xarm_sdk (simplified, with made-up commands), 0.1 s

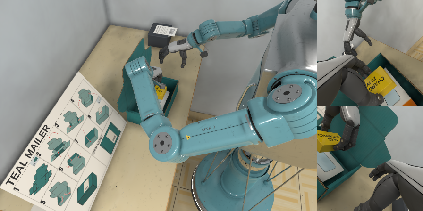R 475 -142 892, 17 4 -98, 95 25 17, 82, tips 15 -2 124, 21 95 125, 4 96 125. L 481 32 895, 0 0 -100, -8 100 0, 49, tips 16 -12 124, 21 -76 125, 4 -76 125. Base. Camera 196 632 1630, 25 -56 -79, -91 -41 0
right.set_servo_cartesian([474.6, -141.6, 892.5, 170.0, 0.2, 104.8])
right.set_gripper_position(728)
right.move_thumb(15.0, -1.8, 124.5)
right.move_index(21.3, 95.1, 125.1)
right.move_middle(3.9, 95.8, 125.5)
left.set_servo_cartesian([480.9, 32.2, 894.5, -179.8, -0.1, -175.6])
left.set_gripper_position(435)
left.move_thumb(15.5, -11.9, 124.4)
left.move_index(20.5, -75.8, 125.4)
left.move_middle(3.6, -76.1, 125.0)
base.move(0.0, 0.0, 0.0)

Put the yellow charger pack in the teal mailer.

right.set_servo_cartesian([474.6, -142.0, 892.3, 170.0, 0.2, 104.8])
right.set_gripper_position(732)
right.move_thumb(15.0, -1.7, 124.5)
right.move_middle(3.7, 95.9, 125.7)
left.set_servo_cartesian([483.5, 34.0, 890.5, -179.8, -0.1, -175.5])
left.set_gripper_position(306)
left.move_thumb(16.3, -31.7, 121.6)
left.move_index(21.1, -63.6, 122.5)
left.move_middle(3.9, -68.2, 123.2)
base.move(0.0, -0.1, 0.0)
